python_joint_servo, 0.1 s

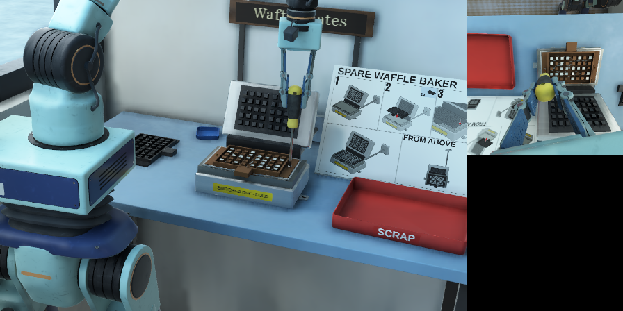R joints 17 39 -36 86 25 63 112, 441 -362 253, -1 0 -100, -17 99 0, 31. Torso joints 431. Base. Camera -1012 -571 713, 90 22 -39, 25 -97 4
arm.servo_j([0.304, 0.686, -0.626, 1.506, 0.428, 1.097, 1.953])
arm.gripper.move(0.031)
torso.move(0.431)
base.move(0.000, 0.000, 0.000)

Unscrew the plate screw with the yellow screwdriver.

arm.servo_j([0.382, 0.662, -0.508, 1.508, 0.349, 1.078, 1.498])
arm.gripper.move(0.021)
